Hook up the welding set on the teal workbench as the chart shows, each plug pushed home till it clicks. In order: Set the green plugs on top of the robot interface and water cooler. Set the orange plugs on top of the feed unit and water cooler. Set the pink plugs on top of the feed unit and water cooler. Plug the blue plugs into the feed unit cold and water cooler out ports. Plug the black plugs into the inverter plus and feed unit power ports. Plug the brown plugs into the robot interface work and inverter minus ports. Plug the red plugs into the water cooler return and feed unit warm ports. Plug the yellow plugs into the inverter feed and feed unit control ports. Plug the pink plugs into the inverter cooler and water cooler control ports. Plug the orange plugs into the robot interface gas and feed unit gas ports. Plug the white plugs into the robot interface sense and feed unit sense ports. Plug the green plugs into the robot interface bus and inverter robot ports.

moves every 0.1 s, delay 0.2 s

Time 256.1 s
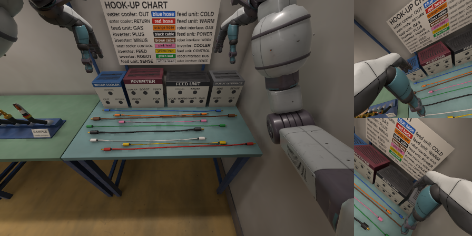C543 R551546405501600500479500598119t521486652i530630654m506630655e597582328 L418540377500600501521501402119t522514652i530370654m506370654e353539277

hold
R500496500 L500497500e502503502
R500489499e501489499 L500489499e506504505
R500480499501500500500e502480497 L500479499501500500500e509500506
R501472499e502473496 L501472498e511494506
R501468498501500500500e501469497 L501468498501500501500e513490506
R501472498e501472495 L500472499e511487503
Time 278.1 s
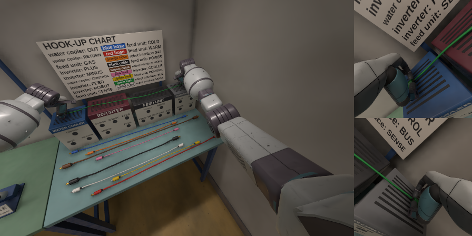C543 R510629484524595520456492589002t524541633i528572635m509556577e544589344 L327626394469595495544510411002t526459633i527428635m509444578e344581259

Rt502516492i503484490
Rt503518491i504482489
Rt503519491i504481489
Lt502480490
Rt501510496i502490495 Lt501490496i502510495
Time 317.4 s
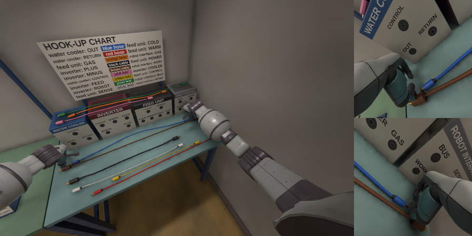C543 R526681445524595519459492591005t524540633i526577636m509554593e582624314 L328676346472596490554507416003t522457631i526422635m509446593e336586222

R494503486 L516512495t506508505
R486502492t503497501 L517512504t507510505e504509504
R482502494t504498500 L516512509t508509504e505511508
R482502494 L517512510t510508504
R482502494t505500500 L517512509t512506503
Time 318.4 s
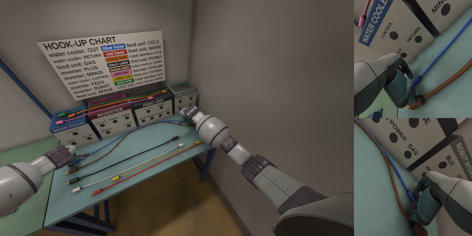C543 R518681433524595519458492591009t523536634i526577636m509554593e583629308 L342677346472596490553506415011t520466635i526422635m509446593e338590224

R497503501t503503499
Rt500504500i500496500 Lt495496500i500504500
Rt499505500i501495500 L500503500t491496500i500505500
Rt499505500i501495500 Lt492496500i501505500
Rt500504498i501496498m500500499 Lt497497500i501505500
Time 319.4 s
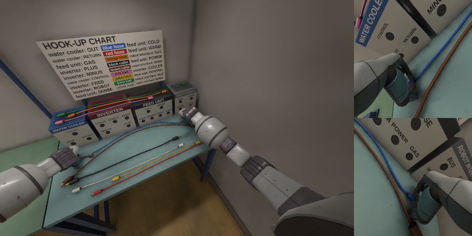C543 R517681432524595520459492591001t524541633i528571634m509554590e583630307 L344679346471595492554509416003t525460634i527428636m509446593e340592223

R500503499m500500496 Lt502484493i503516492m500500496
Ri504481489m500500496 L500502499t502487494i503512494m500500496
Lt501491496i501508496m500500496
R500503500m500500496 L500502500i499508496m500500496
L500502500m500500496
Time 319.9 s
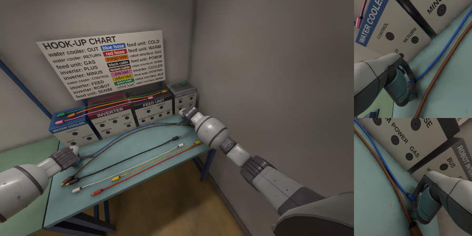C543 R516681432524595520459491591000t523542633i527571635m509554584e583630307 L344680346471595492554509416000t524458633i529430635m509447586e340592223

hold
Rm500501499 Lt503491496m500499497
hold
Lt503490496i501510495m500498499
Lm500498499
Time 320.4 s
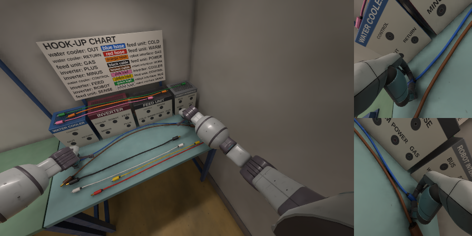C543 R516681432523595520459491591000t523542633i527571635m509554580e582630307 L344680346471595492554509416000t524458633i528429635m509446581e340592223

Rt502511495i502490495 Lt503487494i502512493
R500502500t500499500i500499500 Lt503485493i503514492
Ri500501500 Lt504483492i504516491
Rt500499500 Lt504481490i504518489
Rt501499500i500501500 Lt504480490i504519489
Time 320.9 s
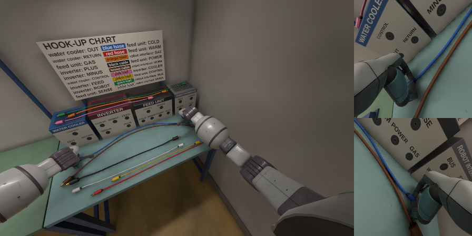C543 R516681432523595520459491591001t523542633i528571635m509555579e582630307 L344680346471595492554509416001t524458633i527429635m509444578e340592223

Ri500501500
Rt500495500i499505500m500500501
R500501500t501493501i499508500m500499506
Rt501493500i499507500m500500507
Ri499503500m500500507
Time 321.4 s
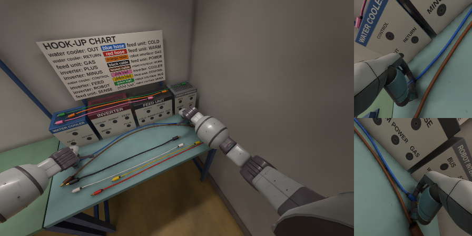C543 R516682432524595520459491591004t523540633i527574635m509555579e582630307 L344680346471595492554509416001t524458633i527430635m509444578e339592223

Rm500500507
Rt501498500i500499500m500499506
R500500500t501499500
Rt501499501m500500502
R500499500t501501501
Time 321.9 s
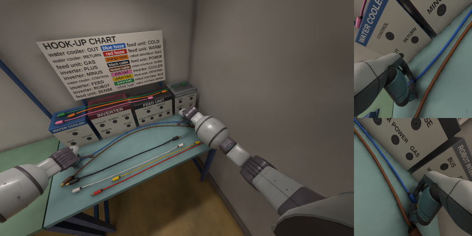C543 R516682432524595520459492591013t524533632i526581635m509554591e582630307 L344680346471595492554509416001t524458633i527430635m509444578e339592223

R500498500t500503499
R501495498t500503500
R503490494t499502500
R504483493
R504474495
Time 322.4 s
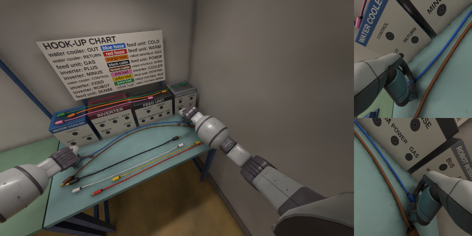C543 R517680432524595520459491591011t525535633i526580635m509554593e583630306 L344680346471595492554509416001t524458633i527430635m509444578e340592223

R503467504500499500500t500502500i500498500
R502465516499498500500
R503474526t501507497i501493497m500500497
R504490532499498500500t500501500i500499500m499500500
R504505527t500502499i500497499m499500500 Lt505481490i504517489
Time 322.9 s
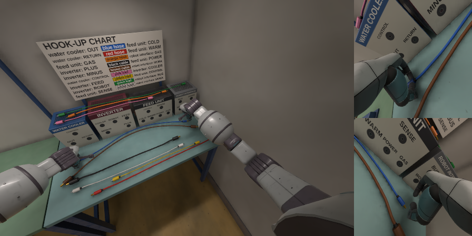C543 R518667432523595521458491590009t524537633i526579635m509554593e587626309 L344680346471595492554509416001t524458633i527429636m509444578e339592223

R504511517t499498502i499503502m500500502
R502511508501500500500e499498503 Lt505480489i504518488
R501506503 Li504518489
Rt500499500
Ri500501500
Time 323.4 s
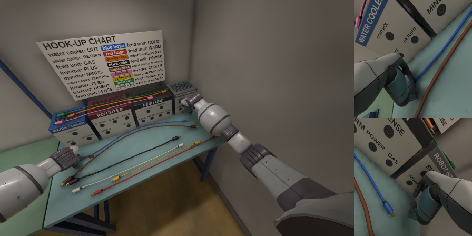C543 R520666444523595520456492589006t524539633i526577635m508554593e583621316 L344680346471595492554509416001t525458633i527430635m509444578e339592223

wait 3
R499501501
hold
hold
R492500495500502500500t500501500
R485498489500504500500
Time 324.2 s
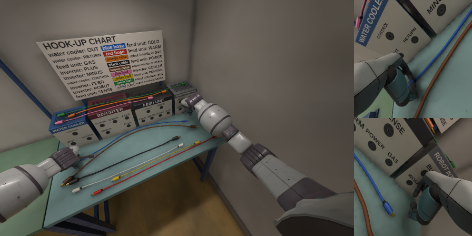C543 R521666444523595521456491589007t524539633i526578635m509554593e583621316 L344680346471595492554509416001t525458633i527430635m509444578e339592223

R481498485499507499500i500499500
R480499484499510499500i500499500
R479505484499513499500
R480509485500515499500
R482513487500516499500
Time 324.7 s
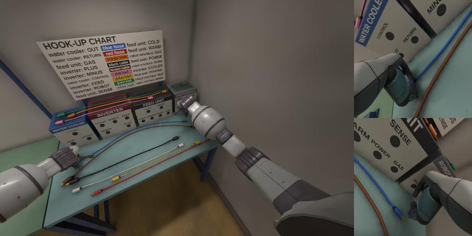C543 R512666438525595517467492594006t524539633i526577635m509554593e578625314 L344680346471595492554509416001t525458633i527430635m509444578e339592223

R485517489500516499500
R490522492500510499500
R493525495500504499500
R497522497
R498516499
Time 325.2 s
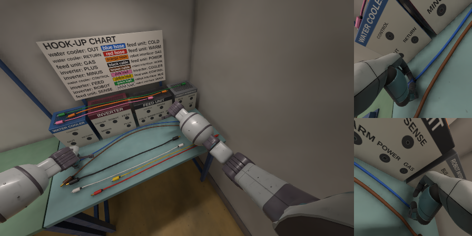C543 R505675432529595511490492599006t524539633i526577635m509554593e565631311 L344680346471595492554509416001t525458633i527430635m509444578e340592223

R500510500500500500500
R501507500
R506503499
R512503497t500499500
R516503498
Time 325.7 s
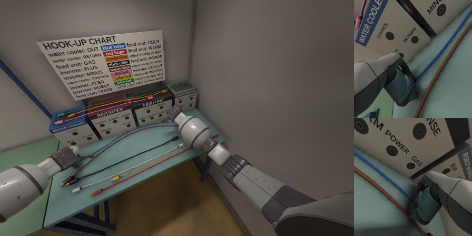C543 R505681431530595510491492599006t524539633i526577635m509554593e562633309 L344680346471595492554509416001t525458633i527430635m509444578e340592223

R515502500
R513502501e512499499
R510502501
R506502501
Rt500500501
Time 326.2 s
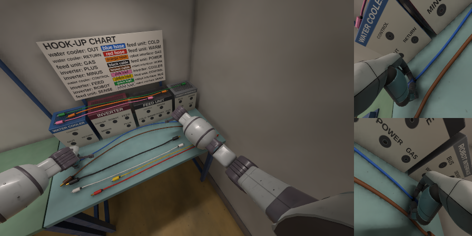C543 R511681430530595510491492599006t524539633i526577635m509554593e568633308 L344680346471595492554509416001t525458633i527430635m509444578e339592223

hold
Rt500502500i500498500
R501503500t500505500i501495500
Ri501495500
Rt500505500i501495500
Rt500500499i500500499
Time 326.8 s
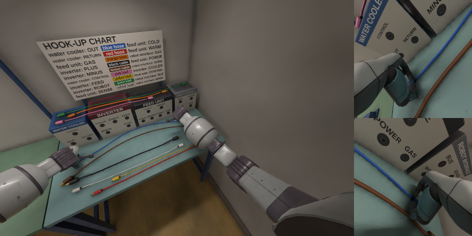C543 R512681430529595510491492599004t524540634i527575636m509554593e569633308 L344680346471595492554509416001t525458633i527430635m509444578e340592223

R501503501t501508496i501492496m500500498
Rt502516492i502485492m500499496
Rt503521489i504480489
Rt503521489m500500496
Rt503522489i504480488m500500496
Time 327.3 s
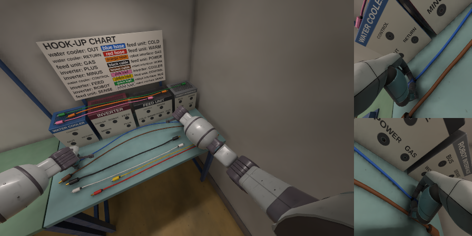C543 R512681430529595510491493599000t524542633i527572635m509554591e569633308 L344680346471595492554509416001t525458633i527430635m509444578e339592223

Rm500500496
R501503500m500500496
hold
Ri503479487m500500496
hold
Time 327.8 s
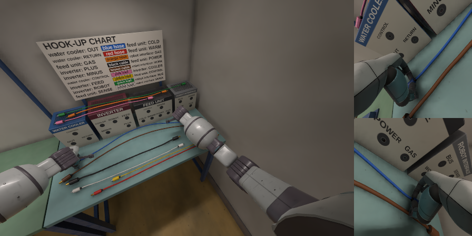C543 R512681430529595510491492599000t522543633i528572636m509554584e569633308 L344680346471595492554509416001t525458633i527430635m509444578e340592223

Rm500501497
hold
hold
R501497500t505521489m500501499 L500497501
R500489500500498500500 L501490501500501500500
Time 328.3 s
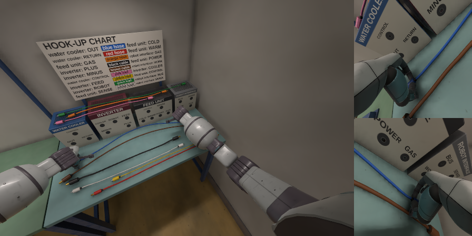C543 R512681430529595510491492599000t522544633i528571636m509554580e569633308 L344680346471595492554509416001t525458633i527430635m509444578e340592223

R498477500500495500500 L502480502499504501500t504481491i503516490
R496468498500492499500 L503473502499507501500t504485493i503513493m500500499
R493467496499488499500 L503470501498511501500t503490495i501510494m500500498
R490469494498484499500 L502470500497514500500t503491496m500500499
R489471494499482499500e519487509 L502471501497515500500t503488494i500512493
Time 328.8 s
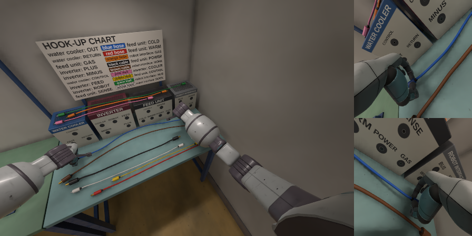C543 R512672430529595513484492598000t522544633i528571637m509556579e572631309 L345672346470595493549509413001t526458633i530430635m509444578e338588222

R487475494499481499500 L501475502497516500500t502486493i501513493m500500501
R487481494498481498500 L501480501497516500500t502483492i502514492
R486485494498482499500 L500484501497516500500t502481491i503516491
R485489494498482499500 L500490501497516500500t503479489i504517489
R485494492498481499500 L499493500497516500500i503518489
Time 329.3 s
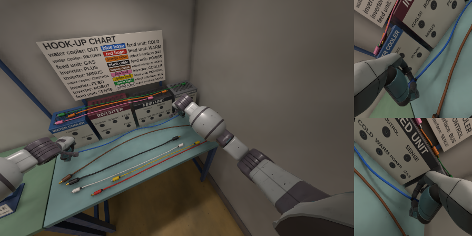C543 R505658427527594520453495588000t522544633i528571637m509556579e581625313 L346657347466594497522505403001t528459633i527430635m509444578e333576218

R483497491498481499500 L499497499497516500500t502480489
R481498491498482499500 L499498499497515500500
R480499490498482500500 L499499499497515500500
R479500489498481500500 L498499499497516500500
R478500488499481499500 L497500498497516500500
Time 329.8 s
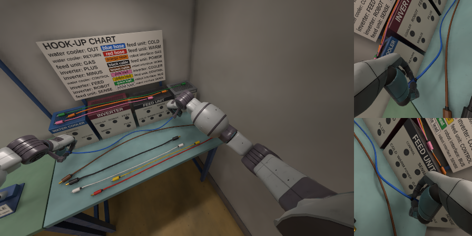C543 R496654423522594526426499567000t522544633i528571637m509556579e584621316 L345654347464593502492499400001t528458633i529430635m509444578e331569215

R478499488499482499500 L498500498497516500500e498490500
R477500487498482499500 L498500498497515500500
R477500488498481499500 L498500498497515501500
R476500488498481499500 L498500498497516500500
R476500487498482499500 L498500498496516500500
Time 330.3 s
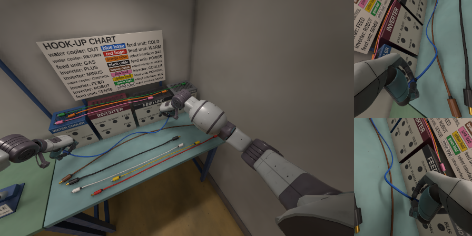C543 R484653417515594531407502538000t522544633i528571637m509556579e584617320 L344653347464593507463493407001t528458633i529430635m509444578e330565214

R474500487498482499500 L498499498497516500500
R474501487498481499500 L499501498497516500500
R473502486498481499500 L498501500497515501500
R472502487498482499500 L499503501496515501500
R470508487498482498500 L499508502496516501500
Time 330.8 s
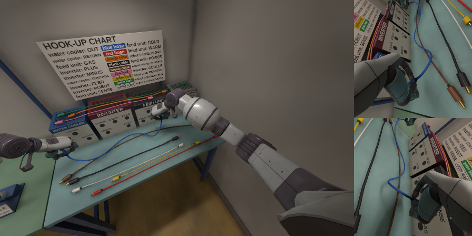C543 R470654410506594532400505503000t522544633i528571637m509556579e578614325 L344653346466593513438488423001t528458633i529430635m509444578e329563215

R469511488499482498500 L498513503497516500500
R467517489499482498500 L497518505497516500500
R467520492498483499500 L495521508497515501500
R472523499499487499500 L493522513497511501500e506516524
R480525507499491499500 L491521518498507501500
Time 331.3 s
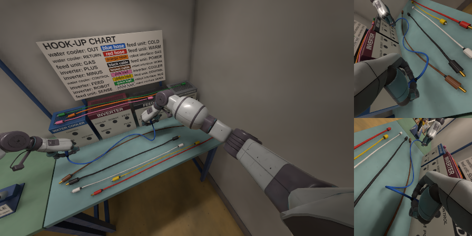C543 R453659403498595531405508469000t522544633i528571637m509556579e564611330 L343658348469593518418483445001t528458633i529430635m509444578e331568220

R487521512 L492515519t502482490i502517490
R490513514 L492509518500501500500t502481489i502517489
R494509510 L493504514t502480489i503518489
R496506507 L496504510t502483491i503515492
R498503504 L497502505t501486493i502512494
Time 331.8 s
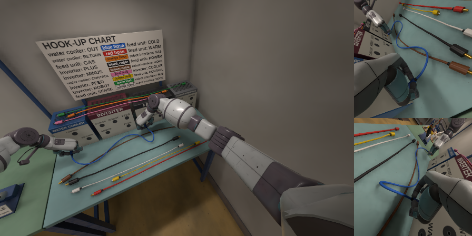C543 R443669406495596528411508456000t522544633i528571637m509556579e548610331 L339667355470594519412481456001t528458634i527430635m509444578e335576232

Lt501491495i501508496m500500499
R500500500 Li501507496m500501500
hold
Lm500500501
hold
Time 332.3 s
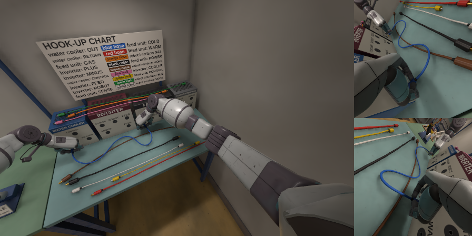C543 R441671409495596529411508456000t522544633i528571637m509556579e545609332 L337669359470594519412481456001t527459633i527430635m509444577e335578235

hold
R500499500
hold
hold
hold
R502498504 L502501507
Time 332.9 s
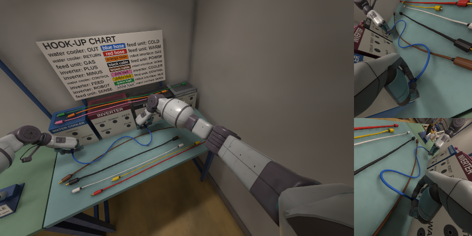C543 R441671409495596529411508456000t522544633i528571637m509556579e545609332 L337669359470594519412481456001t527458633i527429635m509444578e335578235

R503496507 L503502514
R501497507 L501501513
R499500505 L499500508
R498501504 L498500504
R497499503 L498499503
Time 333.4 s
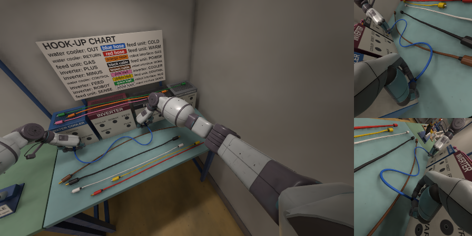C543 R442670411494596529411508456000t522544633i528571637m509556579e544608333 L338669363470594519412481456001t527458633i527429635m509444578e337580238

R496499503 L497498504
R496499503 L496497505t500489495i502510496
Lt499487494i502512494
R497500501 Lt499485493i503514493
Lt499483491i503516491
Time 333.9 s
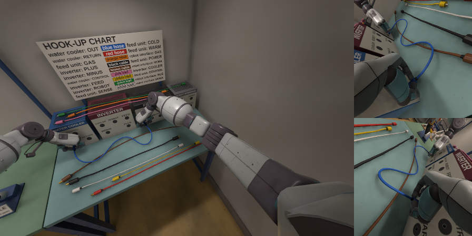C543 R440670413495596529411508456000t523543633i528571637m509556579e541607334 L337668365470594519412481456001t529458633i527429635m509444578e337580241

Lt499481490i503518490
Lt499480489i501518488
hold
hold
hold
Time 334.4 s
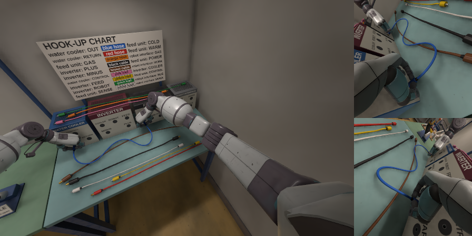C543 R440670413495596529411508456000t523543633i528571637m509556579e541607334 L337668365470594519412481456001t528458633i529429636m509444578e337580241

hold
hold
L498500501
L499500499
L500501498
L501501497t500482490i504517489
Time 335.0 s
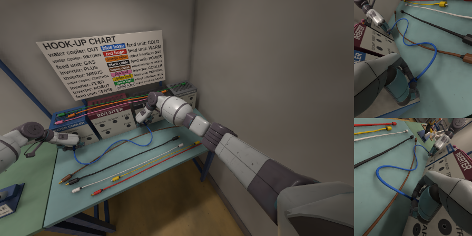C543 R440670413495596529411508456000t523543633i528571637m509556579e541607334 L337668365470593519412481456001t528458633i527429636m509444578e337580240

L501501498t499486493i503514492m500500499
Lt498490495i502510495m500499498
Lt498492496i502508496m500500499
Li501509495
Lm500501501
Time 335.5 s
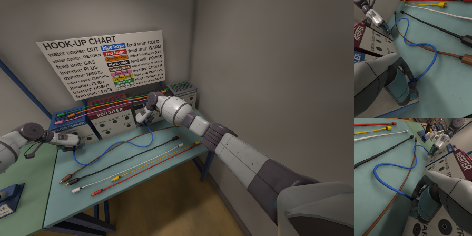C543 R440670413495596529411508456000t523543633i528571637m509556579e541607334 L337669364470594519412481456001t527458633i527429636m509443577e337580239

hold
hold
hold
hold
L497499498
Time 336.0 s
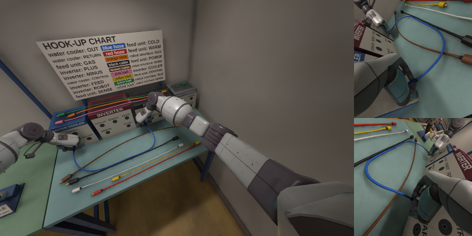C543 R440670413495596529411508456000t523543633i528571637m509556579e541607334 L337669364470594519412481456001t526458633i527429636m509444578e337580239

L495499497
L496499498
L498500501
L498500503
L498500505
L498499505
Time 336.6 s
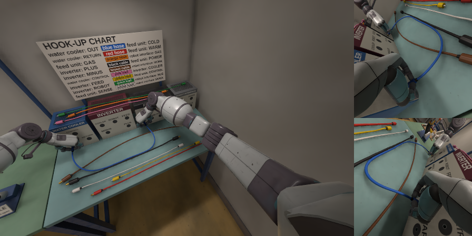C543 R440670413495596529411508456000t523543633i528571637m509556579e541607334 L336668363470594519412481456001t526458633i527429636m509444578e337579239

L498499504
L499499503
Lt500489495i502511493m500500501
L499499502t501487494i503513492
Lt501485493i503515491
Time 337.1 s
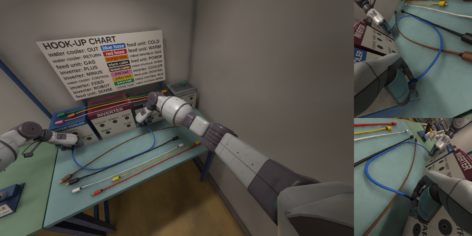C543 R440670413495596529411508456000t523543633i528571637m509556579e541607334 L335668365470594519412481456001t526458633i527429636m509444578e337580240

R498499501 Lt501482491i504517488
R496499502 L499499505t501481490i504519487
R494498504 L497498508
R493498507 L496498510
R494499508 L496499509e502498508
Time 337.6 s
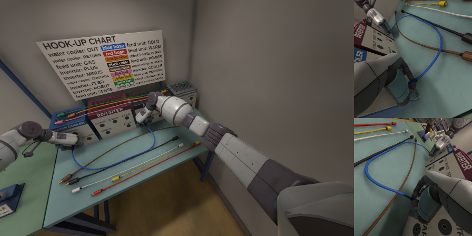C543 R440670413495596529411508456000t523543633i528571636m509556579e541606334 L335668365470594519412481456001t526458633i527429636m509444579e337580241

R495500508t502522487 L495499508
R496501509 L495500508
R496501509 L495501507
R496501508
hold
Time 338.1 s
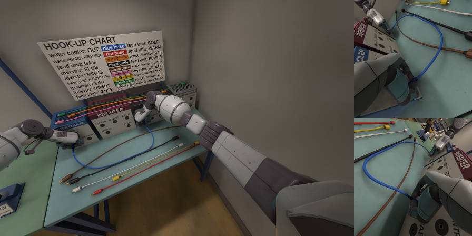C543 R438670416495596529411508456000t525543634i528571636m509556579e537605336 L334668368470594519412481457001t528458633i527429636m509444579e338580245

R498501506
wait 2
R498501505t501512495i501488494 L497501504t500490495i502510494
R499501503t500501500i500499500 L498501503t500499500i500501500
R499501502t500499500i500501500 L498501502t500501500i500499500
R500502500 L499501501
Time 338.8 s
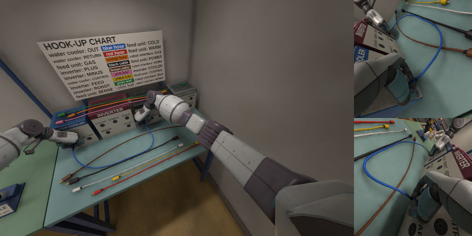C543 R438670416495596529411508456000t526543634i528571636m509556579e536604335 L334668368470593519412481457001t528458633i527429636m509444579e338580244

R501502499t500499500i500501500 Lt500501500i500499500
Rt500498500 Lt500502500i500499500
R500499500t500495500i500505500m500500501 L499499501t499505500i499495500m500500501
R500496500t499492499i498509498m500499506 L499497501t498508501i499491499m500500503
R501490498t499495499i498507498m500498509 L500490499500499500500t497505500i499493499m500501511
